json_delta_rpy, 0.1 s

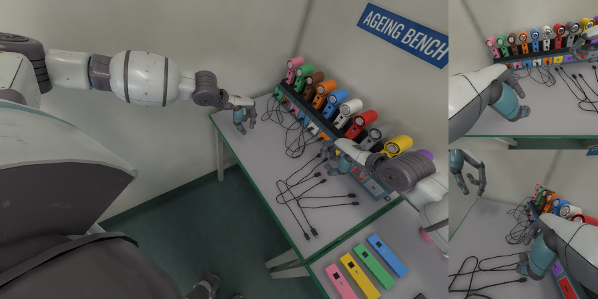R 621 -72 120, -4 27 -96, 81 57 13, 11, tips 24 36 133, 26 81 135, 9 54 93. L 587 240 153, -6 -34 -94, -98 22 -2, 11, tips 22 -36 153, 23 -81 155, 8 -54 92. Base. Camera 107 39 744, 47 31 -82, 54 -84 0

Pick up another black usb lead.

{"right": {"position": {"x": -4.4, "y": 15.9, "z": -11.2}, "rotation": {"roll": -2.4, "pitch": -2.0, "yaw": 6.7}}, "left": {"position": {"x": 4.4, "y": -5.8, "z": -4.8}, "rotation": {"roll": 0.2, "pitch": -0.2, "yaw": -1.0}, "grip": 0.10}}
